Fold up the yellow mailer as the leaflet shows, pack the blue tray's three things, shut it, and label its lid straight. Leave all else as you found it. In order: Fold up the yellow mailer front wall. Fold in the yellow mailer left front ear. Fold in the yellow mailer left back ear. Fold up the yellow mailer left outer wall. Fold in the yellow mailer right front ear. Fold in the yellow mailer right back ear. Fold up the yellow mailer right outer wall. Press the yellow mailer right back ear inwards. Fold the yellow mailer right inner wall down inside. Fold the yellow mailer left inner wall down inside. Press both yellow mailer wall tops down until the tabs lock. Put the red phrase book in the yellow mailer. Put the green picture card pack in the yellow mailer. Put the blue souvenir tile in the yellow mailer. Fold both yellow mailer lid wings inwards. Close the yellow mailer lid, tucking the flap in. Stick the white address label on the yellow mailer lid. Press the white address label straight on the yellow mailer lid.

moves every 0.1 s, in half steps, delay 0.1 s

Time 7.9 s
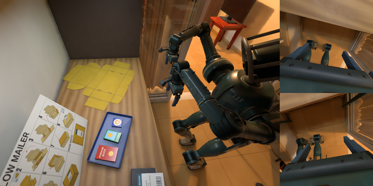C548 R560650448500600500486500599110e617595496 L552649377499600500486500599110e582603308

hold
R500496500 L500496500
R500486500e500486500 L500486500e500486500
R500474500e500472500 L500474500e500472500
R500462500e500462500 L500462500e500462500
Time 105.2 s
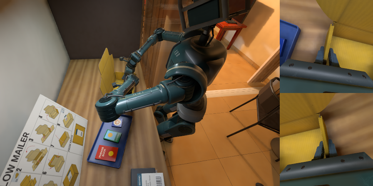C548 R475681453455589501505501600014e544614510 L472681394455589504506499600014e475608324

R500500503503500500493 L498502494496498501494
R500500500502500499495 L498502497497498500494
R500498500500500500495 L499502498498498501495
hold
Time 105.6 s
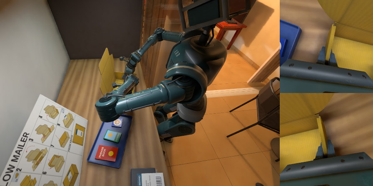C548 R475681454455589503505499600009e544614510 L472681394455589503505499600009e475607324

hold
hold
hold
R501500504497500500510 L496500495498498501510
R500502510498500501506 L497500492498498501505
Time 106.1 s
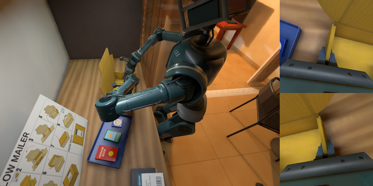C548 R475681454455589503505499600008e544614510 L472681394455589503505500600009e475607324

R497506512502500509500 L494506492497498510500
R493510508503500515500 L491512494497500517500
R494516509506500511500 L492518493494500512500
R498522511507500502500e498504497 L497520492494498505500
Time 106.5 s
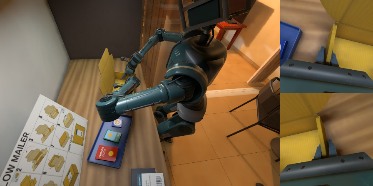C548 R474682454449586503504499600015e545615511 L471683393448586502506501600014e475609325

R498524511507502500500 L498524491493498500500
R500530513507502500500 L498530491490498500500
R500536513509502498500 L497536490490498500500
R501540514 L497540490490498500500
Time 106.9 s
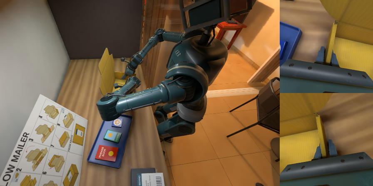C548 R474683454447585505504496600016e545616510 L471683393448585500506503600015e475610326

R500540513509504498500 L496538488490496503500
L496536488
hold
hold
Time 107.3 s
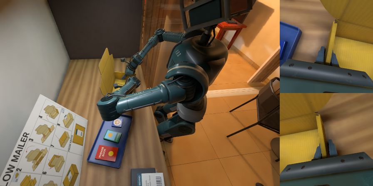C548 R474683454448585506503495600016e544616509 L471684393449586500507504600015e475610327

hold
hold
hold
hold
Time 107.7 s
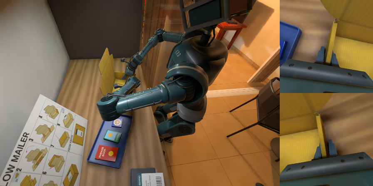C548 R474684454448585506503495600016e544616509 L471684393450586500507504600015e475610327

hold
hold
hold
L494534489492496506500
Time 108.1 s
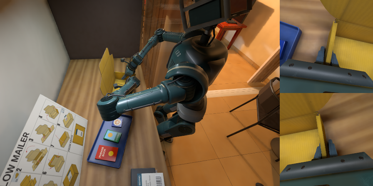C548 R474684454448585506503495600016e544616509 L471684393450586500507504600015e475610327

hold
hold
hold
hold
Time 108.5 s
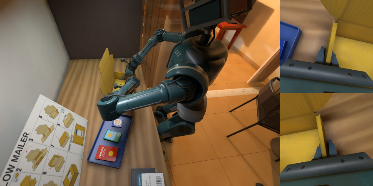C548 R474684454448585506503495600016e544616509 L471684393450587499507504600015e475610327

hold
hold
hold
hold
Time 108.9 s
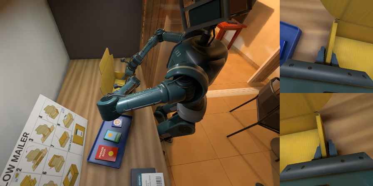C548 R474684454449586506503495600016e544616509 L471684393450587499507504600015e475610327

hold
hold
hold
hold
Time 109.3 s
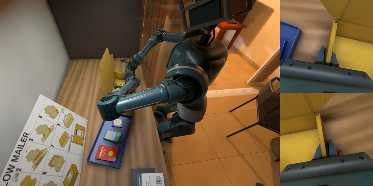C548 R474684454449586506503495600016e544616509 L471684393450587499507505600015e475610327

hold
hold
R499536516 L493534488
R499540516 L495538486490496507500
R499542518508504501500 L494540485
